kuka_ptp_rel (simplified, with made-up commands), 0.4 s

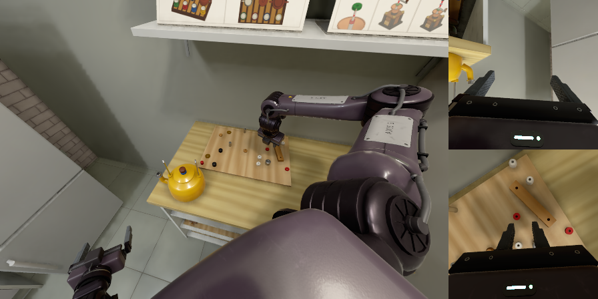R joints 120 80 -138 100 -73 -24 5, 419 -550 101, 10 -42 -90, -97 -24 1, 34. L joints -42 10 -3 133 0 -28 0, 427 202 86, 88 -9 -47, 16 98 9, 110. Torso joints 799. Base. Head -35 48. Camera 119 -47 649, 55 -38 -74, -57 -82 0

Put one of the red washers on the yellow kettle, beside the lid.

R: PTP_REL {A1 -11.64, A2 20.89, A3 14.13, A4 11.22, A5 5.63, A6 -9.48, A7 -24.86}
L: PTP_REL {A1 0.21, A2 0.08, A3 0.14, A4 -0.19, A5 -0.20, A6 -0.06, A7 0.27}
